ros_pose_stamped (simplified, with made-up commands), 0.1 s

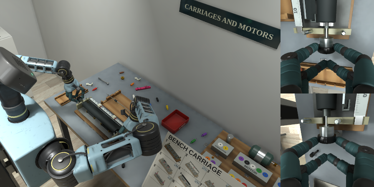R 437 -108 74, -35 9 -93, 94 0 -35, 30, tips 18 -23 131, 19 23 130, -19 6 126, -19 -6 126. L 431 314 78, 16 -9 -98, -99 0 -16, 26, tips 19 19 129, 19 -24 132, -19 -5 126, -19 5 126. Base. Camera -60 -666 1039, 54 52 -66, 71 -71 3
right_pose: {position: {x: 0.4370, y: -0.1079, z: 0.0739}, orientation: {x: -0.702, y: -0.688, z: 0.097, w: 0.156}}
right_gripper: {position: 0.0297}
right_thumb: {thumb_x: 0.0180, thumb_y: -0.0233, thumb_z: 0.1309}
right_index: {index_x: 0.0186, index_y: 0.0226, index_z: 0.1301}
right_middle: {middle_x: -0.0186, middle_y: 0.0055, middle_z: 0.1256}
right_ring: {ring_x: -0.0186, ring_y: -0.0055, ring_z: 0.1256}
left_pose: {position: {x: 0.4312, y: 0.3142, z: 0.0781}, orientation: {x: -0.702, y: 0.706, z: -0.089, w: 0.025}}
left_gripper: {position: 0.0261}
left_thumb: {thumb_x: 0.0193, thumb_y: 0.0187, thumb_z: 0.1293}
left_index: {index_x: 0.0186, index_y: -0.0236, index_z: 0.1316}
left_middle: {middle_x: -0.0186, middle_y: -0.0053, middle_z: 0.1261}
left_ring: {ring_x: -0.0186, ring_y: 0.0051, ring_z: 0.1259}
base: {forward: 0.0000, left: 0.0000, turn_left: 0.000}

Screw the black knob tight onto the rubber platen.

right_pose: {position: {x: 0.4370, y: -0.1073, z: 0.0733}, orientation: {x: -0.702, y: -0.688, z: 0.097, w: 0.156}}
right_gripper: {position: 0.0153}
right_thumb: {thumb_x: 0.0188, thumb_y: -0.0043, thumb_z: 0.1244}
right_index: {index_x: 0.0181, index_y: -0.0024, index_z: 0.1206}
right_middle: {middle_x: -0.0186, middle_y: -0.0034, middle_z: 0.1201}
right_ring: {ring_x: -0.0186, ring_y: 0.0030, ring_z: 0.1201}
left_pose: {position: {x: 0.4322, y: 0.3145, z: 0.0763}, orientation: {x: -0.702, y: 0.706, z: -0.092, w: 0.028}}
left_gripper: {position: 0.0111}
left_thumb: {thumb_x: 0.0193, thumb_y: 0.0017, thumb_z: 0.1233}
left_index: {index_x: 0.0181, index_y: 0.0084, index_z: 0.1161}
left_middle: {middle_x: -0.0186, middle_y: 0.0072, middle_z: 0.1175}
left_ring: {ring_x: -0.0186, ring_y: -0.0074, ring_z: 0.1173}
base: {forward: 0.0000, left: -0.0001, turn_left: 0.000}
